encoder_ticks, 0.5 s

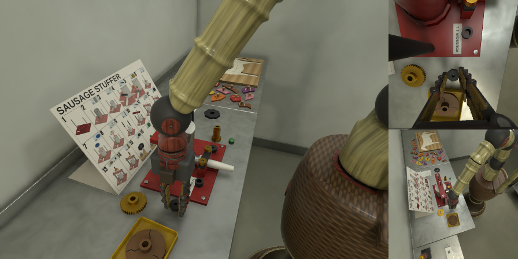R joints -39 13 40 94 0 32 -70, 434 324 42, 0 0 -100, -95 -31 0, 31. Torso joints 261. Camera 185 618 560, 45 -68 -58, -83 -56 2
1609,2196,2509,3118,2050,2414,1253,31,261

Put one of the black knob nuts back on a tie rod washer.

1619,2102,2431,3135,2050,2571,837,22,261
